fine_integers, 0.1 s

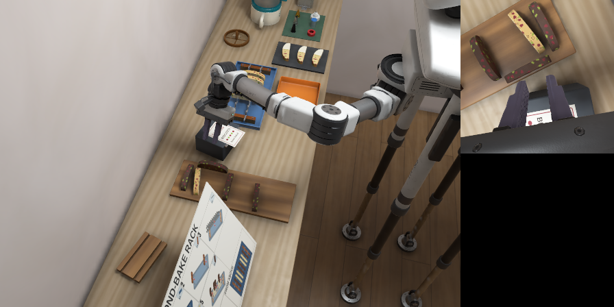R 787 169 986, 12 37 -92, 94 -33 -1, 25. Base. Camera 573 1128 2107, 10 -63 -77, -98 -18 2
78714,16929,98604,-23385,-16605,-4602,2455,0,0,0

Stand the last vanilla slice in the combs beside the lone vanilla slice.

80089,22768,96647,-20557,-19294,-4227,2455,2,2,0
